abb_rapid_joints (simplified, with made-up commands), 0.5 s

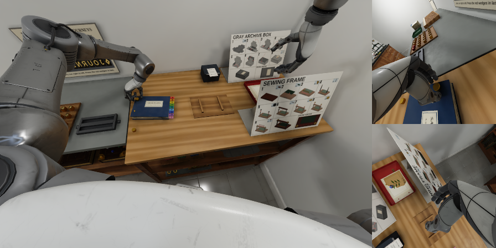R joints 110 69 -106 86 -69 77 -9, 666 -275 1235, 54 36 -76, -53 -55 -64, 60, tips 12 13 134, 25 88 135, 7 89 136, -11 89 131. L joints 83 52 -111 65 -90 86 -33, 630 408 941, 0 0 -100, 47 -88 0, 33, tips 15 -26 134, 25 -75 135, 7 -75 135, -11 -44 70. Torso joints 827. Base. Head 9 57. Camera 126 11 1511, 53 9 -84, 16 -99 0
T_ROB_R: MoveAbsJ [109.7,69.5,-105.9,86.3,-69.1,77.5,-8.8], v10, fine, tool0;
T_ROB_R: g_MoveTo 59.6;
T_ROB_R: Set_thumb [12.4,12.7,134.0];
T_ROB_R: Set_index [24.9,88.2,135.4];
T_ROB_R: Set_middle [6.8,88.7,135.6];
T_ROB_R: Set_ring [-11.4,88.7,130.8];
T_ROB_L: MoveAbsJ [82.9,51.6,-111.5,64.8,-89.6,86.5,-32.9], v10, fine, tool0;
T_ROB_L: g_MoveTo 32.6;
T_ROB_L: Set_thumb [14.6,-26.0,133.8];
T_ROB_L: Set_index [25.3,-74.9,135.1];
T_ROB_L: Set_middle [6.9,-74.8,135.0];
T_ROB_L: Set_ring [-10.7,-44.0,70.5];
Set_torso [826.8];
Set_base [0.0,0.0,0.0];
Set_head [9.2,57.3];

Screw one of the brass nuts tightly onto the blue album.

T_ROB_R: MoveAbsJ [109.7,69.5,-105.8,86.4,-69.1,77.5,-8.8], v10, fine, tool0;
T_ROB_R: g_MoveTo 59.2;
T_ROB_R: Set_thumb [12.0,12.8,133.9];
T_ROB_R: Set_index [24.8,88.2,135.4];
T_ROB_R: Set_middle [6.8,88.3,135.6];
T_ROB_R: Set_ring [-11.4,88.3,130.6];
T_ROB_L: MoveAbsJ [72.8,45.8,-102.1,33.5,-63.9,102.5,-2.4], v300, fine, tool0;
T_ROB_L: g_MoveTo 32.5;
T_ROB_L: Set_thumb [14.9,-26.1,133.8];
T_ROB_L: Set_index [25.2,-74.7,135.1];
T_ROB_L: Set_middle [6.9,-74.7,135.1];
T_ROB_L: Set_ring [-10.7,-43.1,71.0];
